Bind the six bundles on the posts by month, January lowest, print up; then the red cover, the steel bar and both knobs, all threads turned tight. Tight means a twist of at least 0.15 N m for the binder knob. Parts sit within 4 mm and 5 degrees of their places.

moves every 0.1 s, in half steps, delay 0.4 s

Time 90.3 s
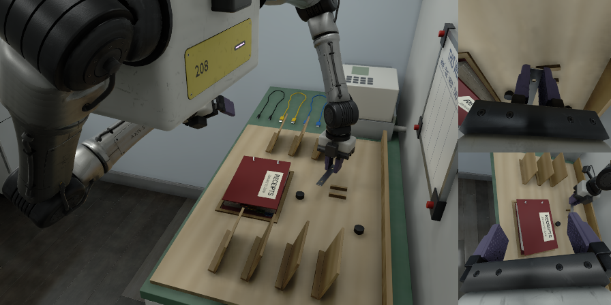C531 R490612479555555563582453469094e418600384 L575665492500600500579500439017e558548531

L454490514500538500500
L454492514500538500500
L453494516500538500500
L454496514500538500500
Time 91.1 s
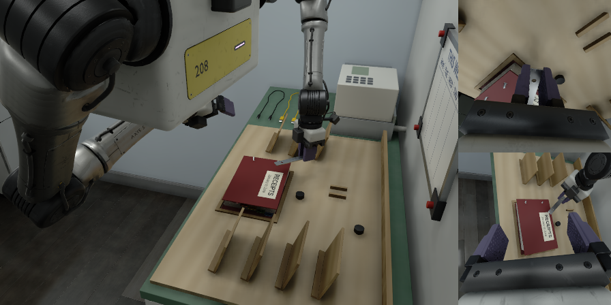C531 R490612479555555563583453469094e418600384 L555659498500600500532500405017e556539535

L461506512500538500500
L468508510500536500500
L474508510500534500500
L485508506500526500500
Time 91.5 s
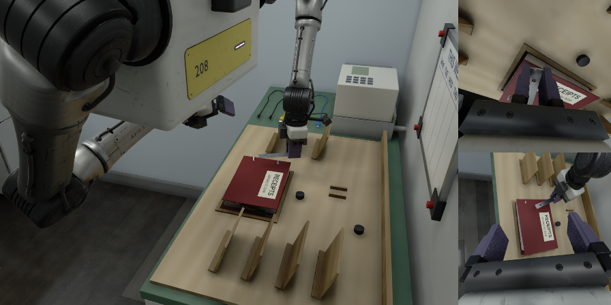C531 R490612479555555563583453469094e418600384 L545658501500600500503500400017e555538536

L493508502500516500500
L497506500500508500500
hold
hold
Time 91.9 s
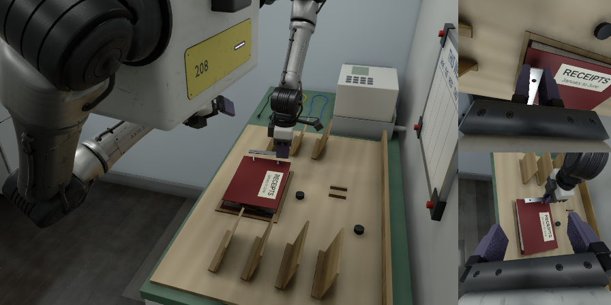C531 R490612479555555563583453469094e418600384 L538660504500600500475500403017e554540536

hold
L500512500500500503500
L499524502
L498526499
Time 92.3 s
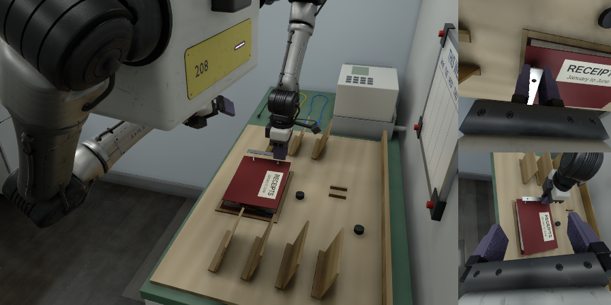C531 R490612479555555563582453469094e418600384 L537661504500600500468500405017e554541536

L498522499
L500520500
L500516500
hold
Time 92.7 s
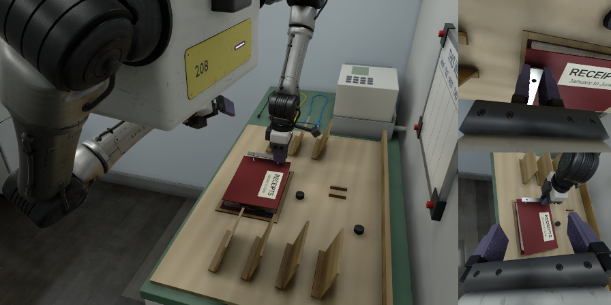C531 R490612479555555563582453469094e418600384 L537664504499600500468500405017e553544535

hold
L500502500500500500510
hold
hold
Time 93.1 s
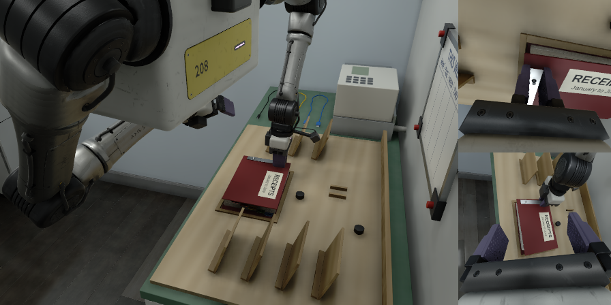C531 R490612479555555563583453469094e418600384 L537668504499600500468500405017e553548535

hold
hold
hold
L500498500
L500482500
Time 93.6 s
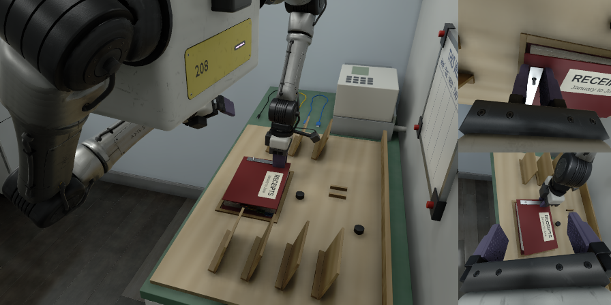C531 R490612479555555563582453469094e418600384 L537668504499600500468500405026e553548535

L500466500500496500500
L503466497500470500500
L504474493500442500509
L506482484500424500500
L507488480500416500500
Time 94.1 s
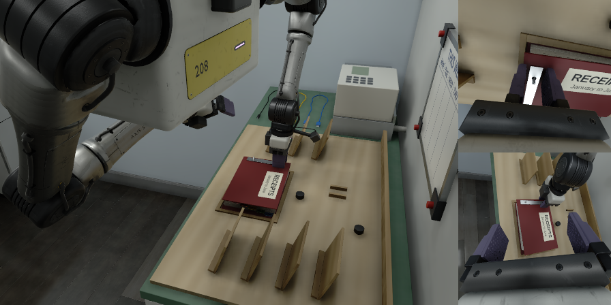C531 R490612479555555563582453469094e418600384 L537668504499600500468500405027e553546535

L510492475500414500500
L510494475500412500500
L510494472500412500500
L510496472500414500500
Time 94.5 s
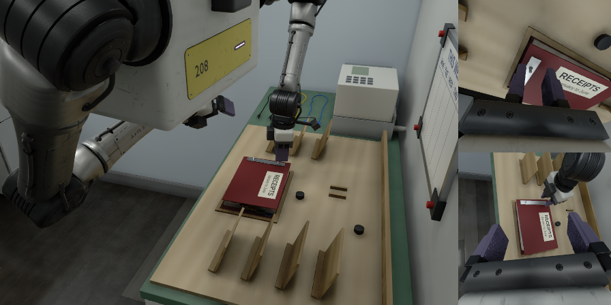C531 R490612479555555563582453469094e418600384 L538661502499600500505500400032e554541536

L511498471500414500500
L510500469500412500500
L511500471502412501500
L511502471500412500500
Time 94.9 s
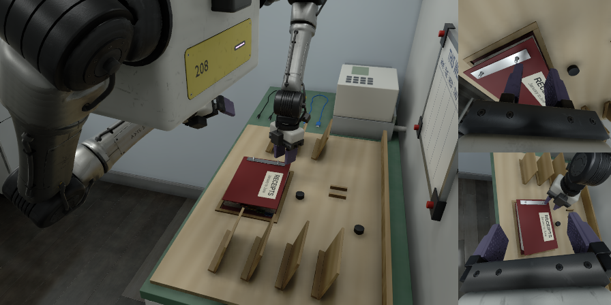C531 R490612479555555563582453469094e418600384 L540659498499600499559500419036e553542536

L511502471500412500500
L511502471500414500500e501520493
L511504471500414500500
L513504469500412500500
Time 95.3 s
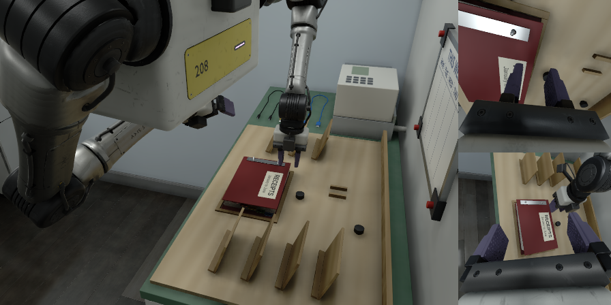C531 R490612479555555563583453469094e418600384 L542659490499600500598501481036e553545535

L509504471502412501500
L510506472500412500500
L510508475500412500500
L509508476500414500500
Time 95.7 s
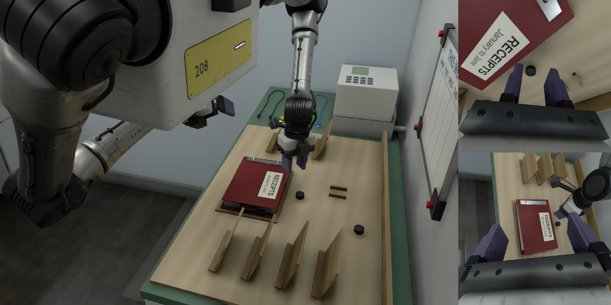C531 R490612479555555563582453469094e418600384 L545659484500600499589500545036e552549534

L508508481500418500500
L506508484500426500500
L505508491500444500500
L501506496500462500500
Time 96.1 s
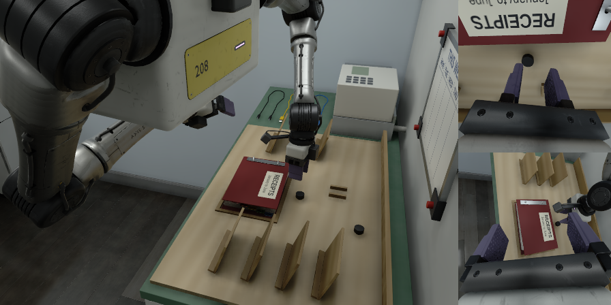C531 R490612479555555563582453469094e418600384 L547661478500600500549500587036e550555534

L501504498500480500500
hold
L500500500
hold
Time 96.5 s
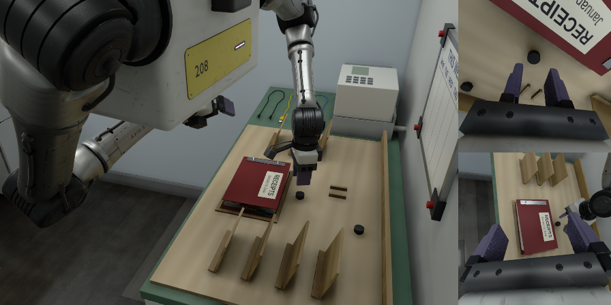C531 R490612479555555563583453469094e418600384 L549662474500600500493500600036e546560533

L500502500
L500518500
L500536500
L498552499501500498500
L498558499501502498464
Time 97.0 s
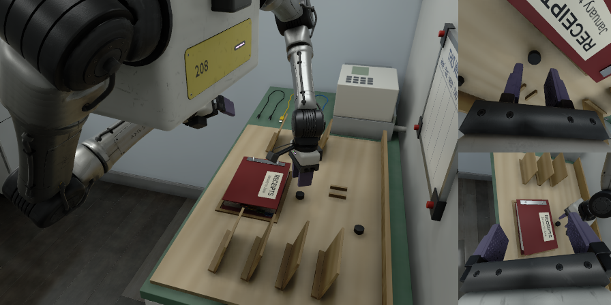C531 R490612479555555563582453469094e418600384 L549663474500600500480500598036e545560533

L500548500
L503532500500500500500
L503516500
L500506500
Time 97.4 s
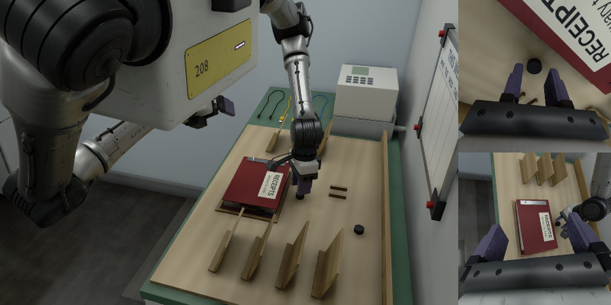C531 R490612479555555563582453469094e418600384 L549672474500600500480500598036e543566531

hold
hold
L500486503500496500500
L502464510500490500500
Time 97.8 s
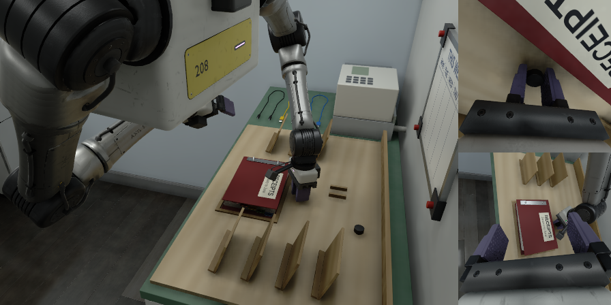C531 R490612479555555563582453469094e418600384 L549677474500600500481500598025e540571529

L505442528500480500500
L506432546500472500500
L503440559500466500500
L496456564500464500500
L486468564500464500500
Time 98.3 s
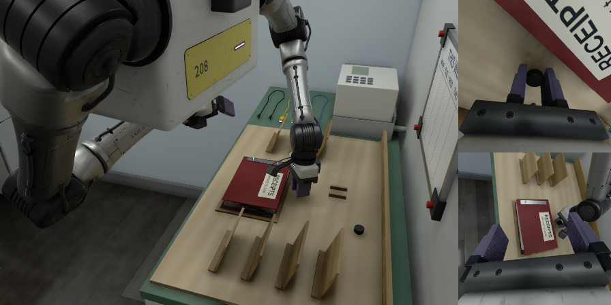C531 R490612479555555563583453469094e418601384 L549672475500600500475500597025e541568531

L476478563500464500500
L466488560500464500500
L459494552500464500500
L454500543500464500500
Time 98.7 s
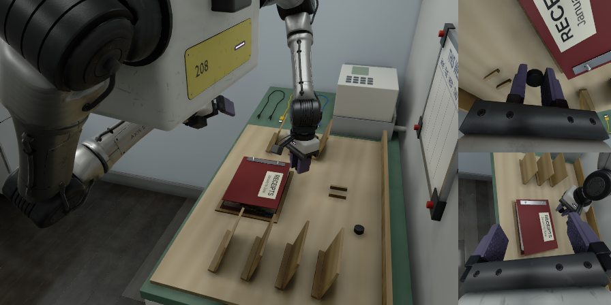C531 R490612479555555563582453469094e418600384 L549661487500600500454500589025e546551537

L459506534500468500500
L472508521500476500500
L485508508500484500500
L495506503
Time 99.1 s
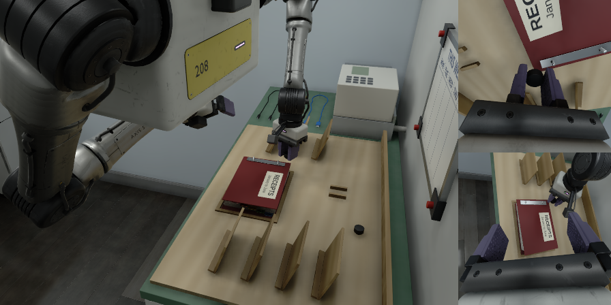C531 R490612479555555563583453469094e418600384 L541658501500600500430500571025e549540538

hold
hold
hold
L500510500
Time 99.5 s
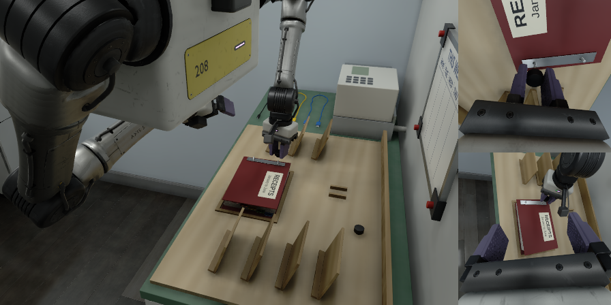C531 R490612479555555563582453469094e418600384 L536659504500600500419500559025e546540539

L501518498e493516499
L501520498
L503518500
L499516502
L499514502
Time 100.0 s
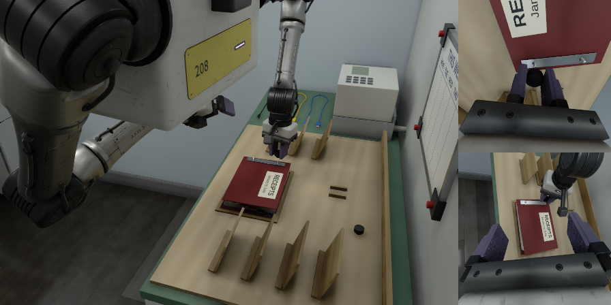C531 R490612479555555563582453469094e418600384 L536660505500600500419500559025e545541539

hold
L497514500
hold
hold
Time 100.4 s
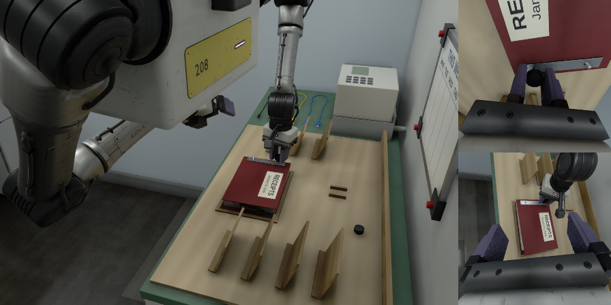C531 R490612479555555563582453469094e418600384 L536663504500600500419500559025e544544539

L497506500
L497500500
hold
hold
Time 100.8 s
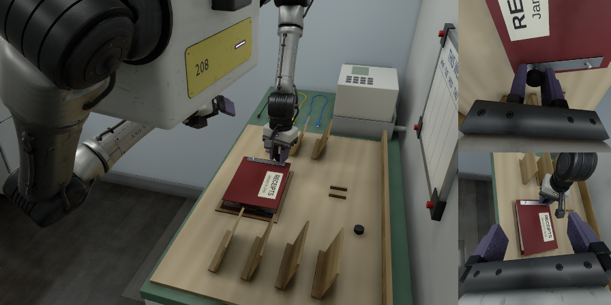C531 R490612479555555563582453469094e418600384 L536664505500600500419500559025e544544539

hold
L499498502
hold
L498500499
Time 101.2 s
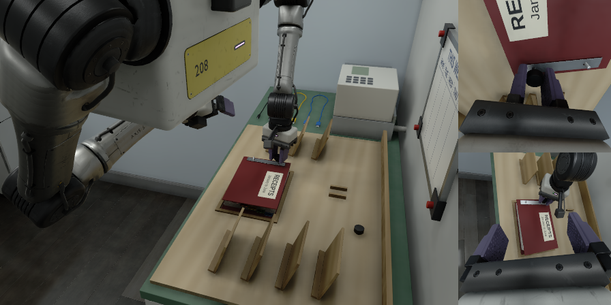C531 R490612479555555563583453469094e418600384 L536664505500600500419500559025e544544539

L498502496
L499502494
L501500496
L503500497
L504502498
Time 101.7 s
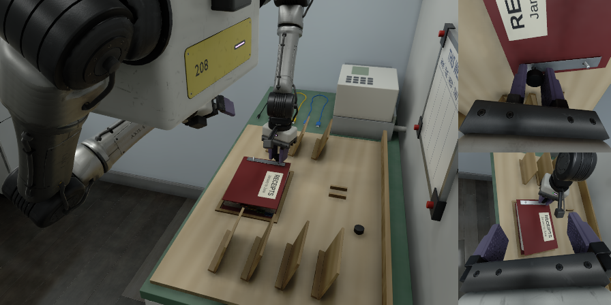C531 R490612479555555563582453469094e418600384 L536663505500600500419500559025e544544539

L504502501
L505502504
L503502505
L502502507
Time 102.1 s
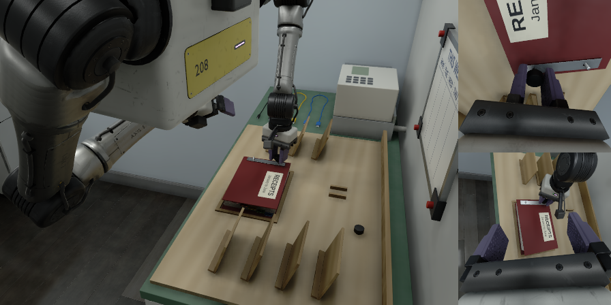C531 R490612479555555563582453469094e418600384 L536663504500600500419500559025e544544539

L498502506
L496502505
L496502502
L497504497
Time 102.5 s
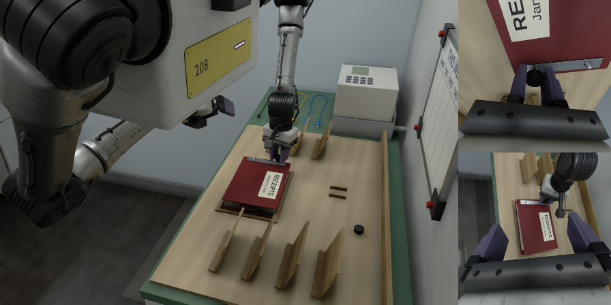C531 R490612479555555563582453469094e418600384 L536663504500600500419500559025e544544539

L498506496
L498510496
L498514496
hold
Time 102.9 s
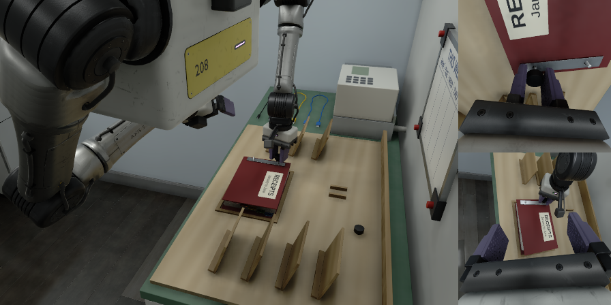C531 R490612479555555563582453469094e418600384 L536664505500600500419500559025e544543539

hold
L498506496
L498500496
hold
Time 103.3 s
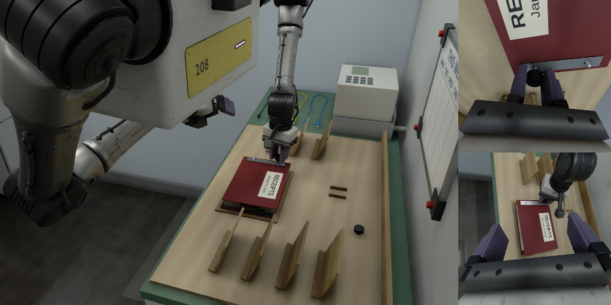C531 R490612480555555563582453469094e418600384 L536664505500600500419500559025e544544539

L500498500
hold
hold
hold
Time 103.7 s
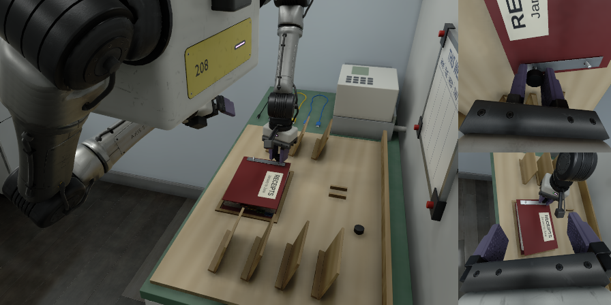C531 R490612479555555563582453469094e418600384 L536664505500600500419500559025e544544539

L500502500
L500504500
L500506500
L500506500
L500504500
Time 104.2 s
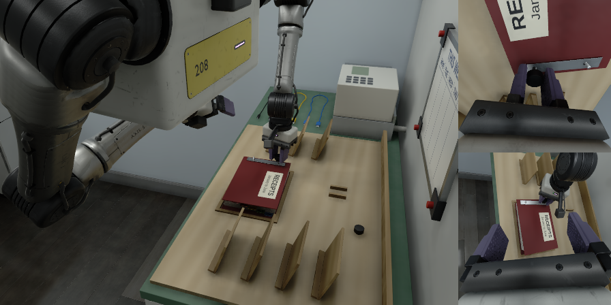C531 R490612479555555563582453469094e418600384 L536663505500600500419500559025e544544539

L500504500
L500506500
L500506500
L500504500
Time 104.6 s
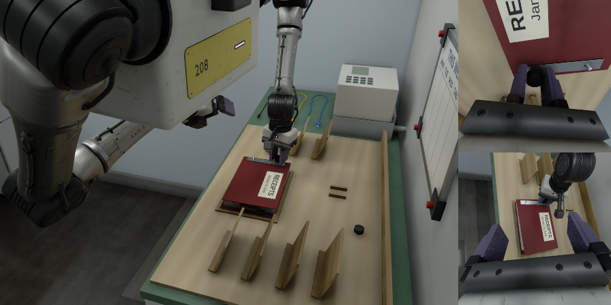C531 R490612479555555563583453469094e418600384 L536665505500600500419500559025e543545539

L500504500
hold
L500506500
hold
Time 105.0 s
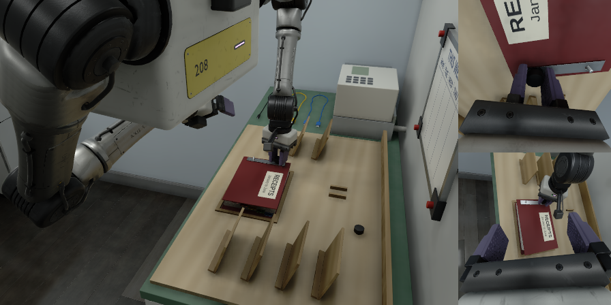C531 R490612479555555563583453469094e418600384 L536665505500600500419500559025e543546539

L501504498
L500504500
L497504500
L499504502
L502506501
hold
L502504501
hold
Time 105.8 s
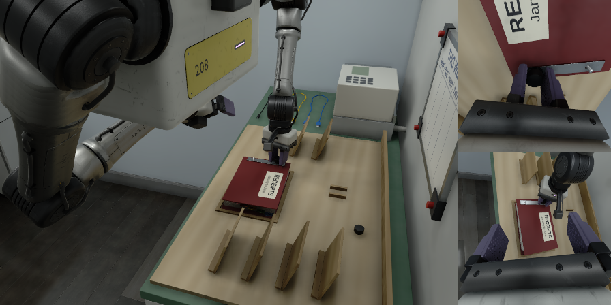C531 R490612479555555563582453469094e418600384 L536665505500600500419500559025e543546539

L503504500
L504504498
L503504497
L500504497
hold
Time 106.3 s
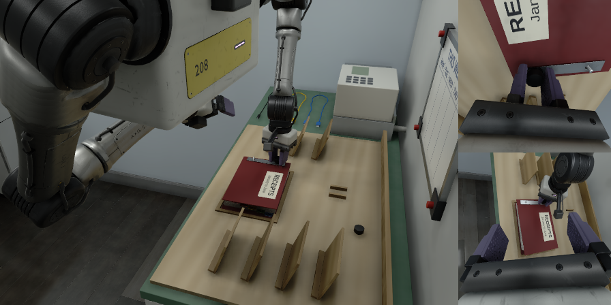C531 R490612479555555563583453469094e418600384 L536665505500600500419500559025e543546539

L501506496
L498504496
L497506497
L496504499
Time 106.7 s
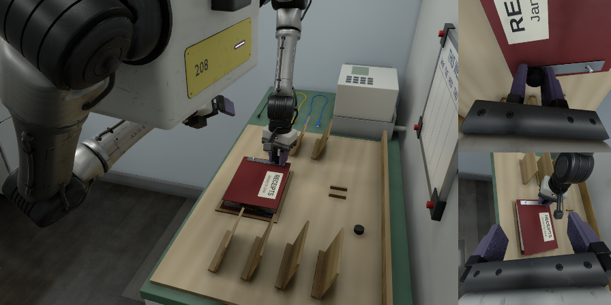C531 R490612479555555563582453469094e418600384 L536665505500600500419500559025e542546539

hold
L496506499
L496506502
R498500499 L495506503
L496504505
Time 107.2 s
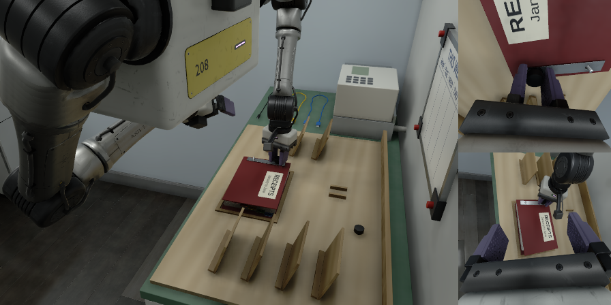C531 R490612479555555563582453469094e418600384 L536665505500600500419500559025e542546539

L499506504
hold
L499504507
L502504507
L503504505
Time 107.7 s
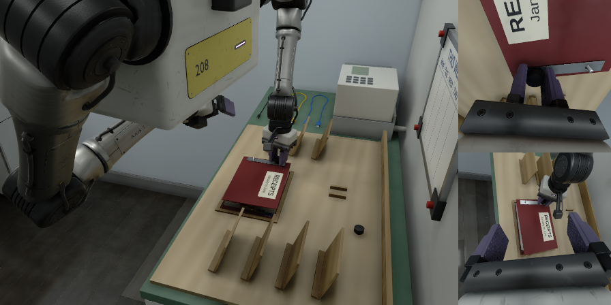C531 R490612479555555563582453469094e418600384 L536665505500600500419500559025e542546539

L505504504
L506504505
L507504504
L507504501
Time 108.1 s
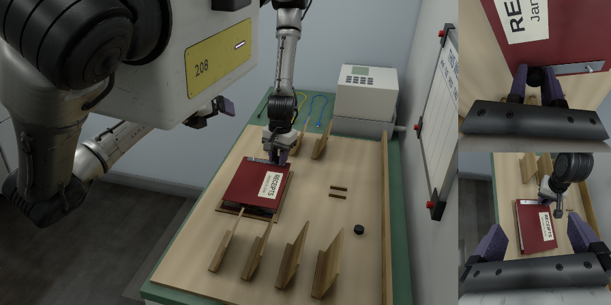C531 R490612479555555563582453469094e418600384 L536665505500600500419500559025e543545539

L508504499
hold
L507504495
L508504494
